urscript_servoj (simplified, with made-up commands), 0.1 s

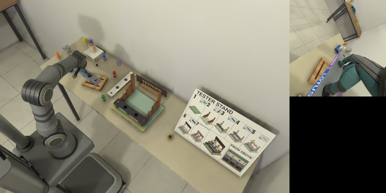R joints 20 4 44 114 22 39 -84, 422 197 201, 29 -21 -93, 7 98 -20, 37, tips 14 5 105, 13 72 105, 5 38 53. Torso joints 583. Base. Camera 0 -592 1171, 44 36 -83, 64 -77 0
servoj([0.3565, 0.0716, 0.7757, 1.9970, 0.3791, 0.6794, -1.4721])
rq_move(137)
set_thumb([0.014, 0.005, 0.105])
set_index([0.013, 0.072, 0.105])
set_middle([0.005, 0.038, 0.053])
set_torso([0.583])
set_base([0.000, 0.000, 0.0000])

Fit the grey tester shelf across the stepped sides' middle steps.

servoj([0.5035, 0.0430, 0.6753, 2.0085, 0.5255, 0.7927, -1.7801])
rq_move(186)
set_thumb([0.015, 0.027, 0.103])
set_index([0.015, 0.050, 0.102])
